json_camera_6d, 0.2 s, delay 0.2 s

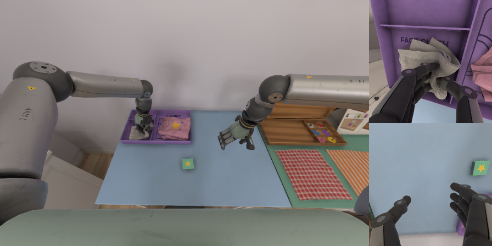R 228 93 591, -8 62 78, -99 5 -13, 82, tips 0 -51 145, 23 49 147, 0 49 147, -23 49 147. L -254 38 764, -26 60 76, 97 17 20, 5, tips 0 20 143, 23 6 144, 0 -3 148, -23 5 143. Base. Head 0 52. Camera 1451, 0 -62 -79
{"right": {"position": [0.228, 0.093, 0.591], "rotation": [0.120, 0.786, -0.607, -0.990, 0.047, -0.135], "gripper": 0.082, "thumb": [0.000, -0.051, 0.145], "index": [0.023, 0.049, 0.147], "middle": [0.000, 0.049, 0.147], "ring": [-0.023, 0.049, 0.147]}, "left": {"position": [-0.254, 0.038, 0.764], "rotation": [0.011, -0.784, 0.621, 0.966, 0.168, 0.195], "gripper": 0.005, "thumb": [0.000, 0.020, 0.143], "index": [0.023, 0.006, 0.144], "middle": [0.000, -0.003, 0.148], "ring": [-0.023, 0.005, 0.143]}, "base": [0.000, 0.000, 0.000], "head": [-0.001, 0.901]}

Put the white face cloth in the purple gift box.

{"right": {"position": [0.228, 0.093, 0.591], "rotation": [0.120, 0.786, -0.607, -0.990, 0.047, -0.134], "gripper": 0.082, "thumb": [0.000, -0.051, 0.145], "index": [0.023, 0.049, 0.147], "middle": [0.000, 0.049, 0.147], "ring": [-0.023, 0.049, 0.147]}, "left": {"position": [-0.259, 0.039, 0.767], "rotation": [0.011, -0.784, 0.621, 0.967, 0.167, 0.195], "gripper": 0.000, "thumb": [0.000, 0.000, 0.134], "index": [0.023, 0.013, 0.140], "middle": [0.000, 0.014, 0.139], "ring": [-0.023, 0.011, 0.140]}, "base": [0.000, 0.000, 0.000], "head": [-0.002, 0.901]}
